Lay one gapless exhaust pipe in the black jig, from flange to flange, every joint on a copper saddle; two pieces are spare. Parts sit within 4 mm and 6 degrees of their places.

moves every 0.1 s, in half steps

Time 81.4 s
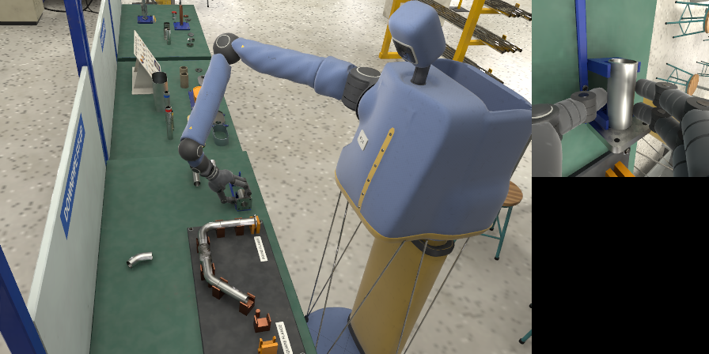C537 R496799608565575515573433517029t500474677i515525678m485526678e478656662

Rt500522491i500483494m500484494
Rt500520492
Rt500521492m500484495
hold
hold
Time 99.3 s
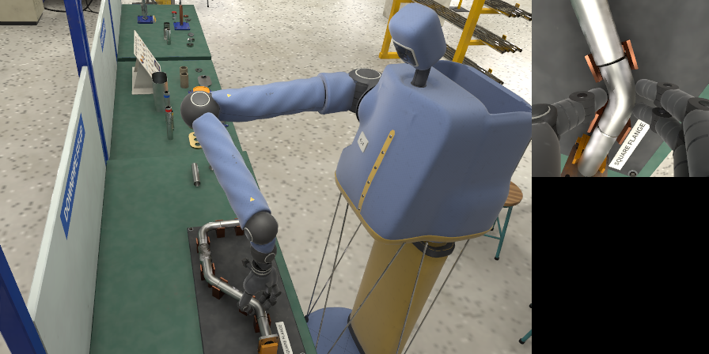C537 R515792465500600500581499558034t500472676i515528678m485528678e464663548

R502476498
R502462498t500497500e498470504
R502450500
R504432500
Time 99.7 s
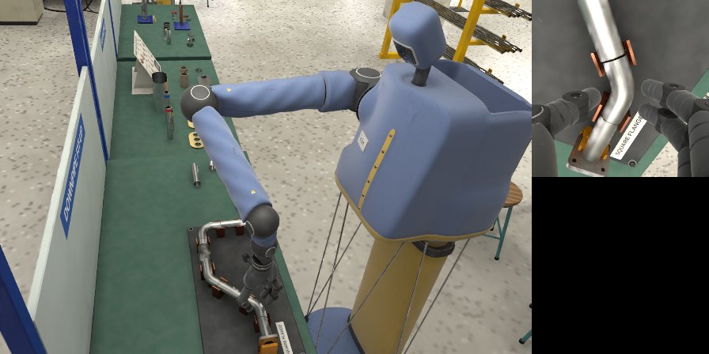C537 R515785465500600500581500558045t500465676i515533678m485533678e463657548

R502416500e500438508
R502408498e508402498
R502414498e510396500
R502430498e510428502
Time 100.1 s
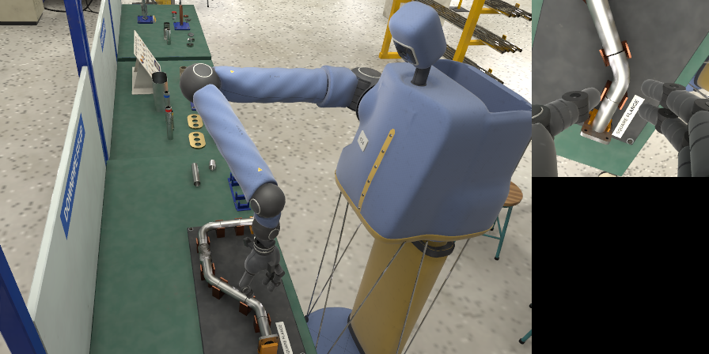C537 R515767465500600500581500558046t500465676i515533678m485534678e464639549

R502450498
R502472498
hold
hold
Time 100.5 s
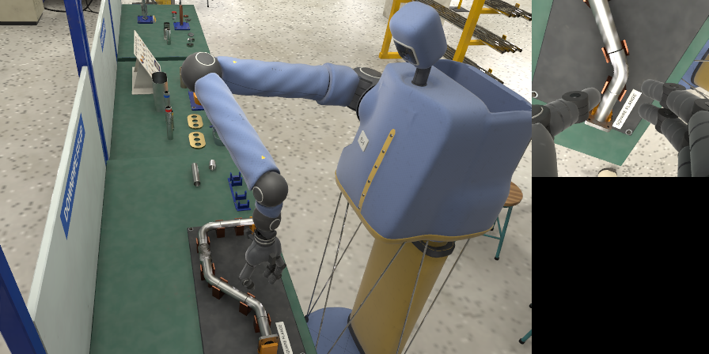C537 R515760465500600500581500558046t500465676i515533678m485534678e465633550

hold
hold
hold
R502498500
hold
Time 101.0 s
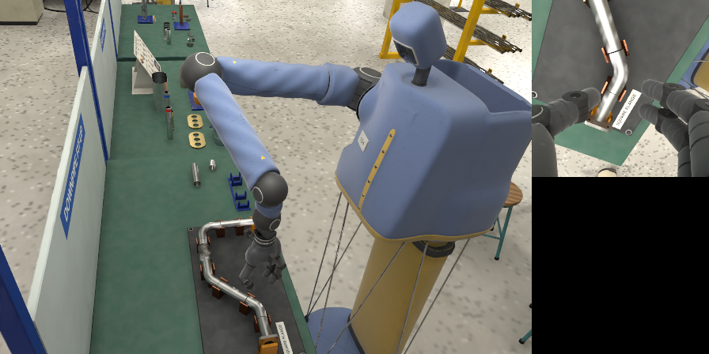C537 R515760465500600500581499558046t500465676i515533678m485534678e465633550

hold
hold
hold
hold
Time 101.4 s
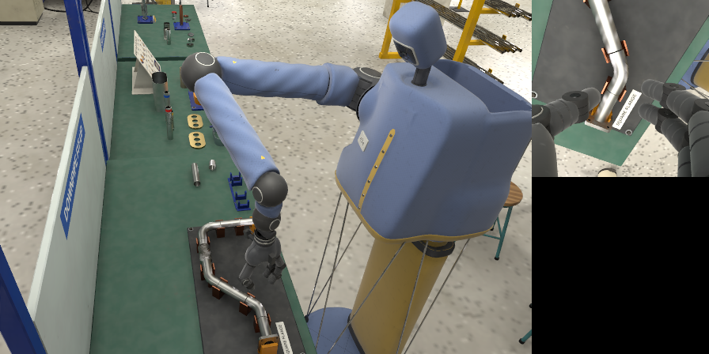C537 R515760465500600500581499558046t500465676i515533678m485534678e465633550

hold
hold
hold
hold
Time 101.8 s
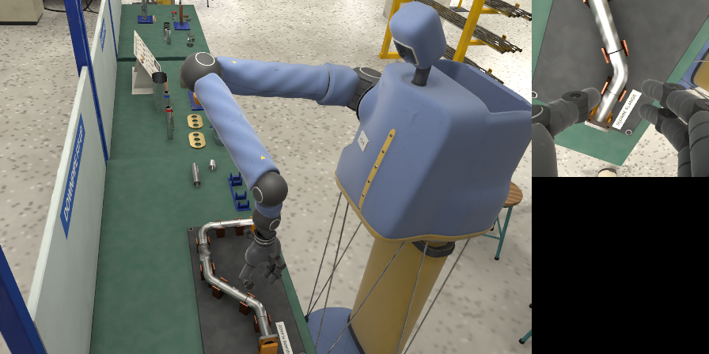C537 R515760465500600500581499558046t500465676i515533678m485534678e465633550

done
